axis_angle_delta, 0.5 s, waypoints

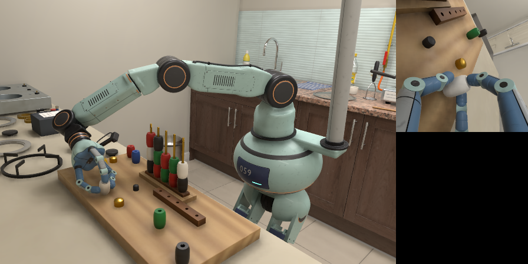R 599 -65 64, 3 92 -39, 87 17 46, 24, tips 0 -23 147, 14 8 144, -19 10 146. Base. Camera 908 625 450, -64 -70 -31, -74 67 4

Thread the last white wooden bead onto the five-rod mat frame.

position: 0.0 0.0 0.5; rotation: -0.41 -0.82 0.41 0.2; gripper: 2.9; thumb: 0.0 -0.3 0.0; index: 0.3 0.2 0.0; middle: -0.3 0.1 0.0
base: 0.0 0.0 0.0
